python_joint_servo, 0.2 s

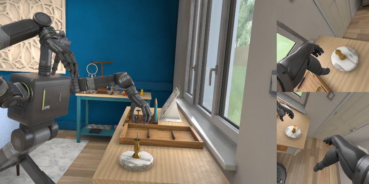R joints 145 52 -77 116 -75 106 -113, 356 -194 444, 0 0 -100, 100 0 0, 96, tips 15 -12 123, 21 106 124, 4 106 125, -13 107 122, -28 104 102. L joints 111 41 -96 103 70 -63 54, 571 117 201, 4 -3 -100, -96 27 -5, 62, tips 15 -8 124, 21 -87 125, 4 -85 125, -13 -84 121, -27 -80 110. Torso joints 197. Base. Camera 939 -850 499, -36 92 -14, 93 37 5
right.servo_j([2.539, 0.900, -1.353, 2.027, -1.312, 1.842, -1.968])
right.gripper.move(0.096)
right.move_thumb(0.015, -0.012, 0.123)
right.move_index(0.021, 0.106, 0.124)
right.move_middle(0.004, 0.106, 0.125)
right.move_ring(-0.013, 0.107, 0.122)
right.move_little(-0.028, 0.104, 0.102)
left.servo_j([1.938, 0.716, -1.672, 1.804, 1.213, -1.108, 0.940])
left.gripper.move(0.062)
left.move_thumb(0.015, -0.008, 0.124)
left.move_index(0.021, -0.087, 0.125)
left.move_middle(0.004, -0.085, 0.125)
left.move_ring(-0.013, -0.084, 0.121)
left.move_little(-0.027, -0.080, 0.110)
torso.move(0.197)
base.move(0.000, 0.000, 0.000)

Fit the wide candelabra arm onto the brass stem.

right.servo_j([2.536, 0.901, -1.354, 2.030, -1.315, 1.840, -1.968])
left.servo_j([1.971, 0.894, -1.689, 1.921, 1.234, -1.108, 0.941])
left.gripper.move(0.042)
left.move_thumb(0.015, -0.019, 0.124)
left.move_index(0.021, -0.075, 0.125)
left.move_middle(0.004, -0.074, 0.125)
left.move_ring(-0.013, -0.074, 0.121)
left.move_little(-0.027, -0.077, 0.110)
torso.move(0.198)
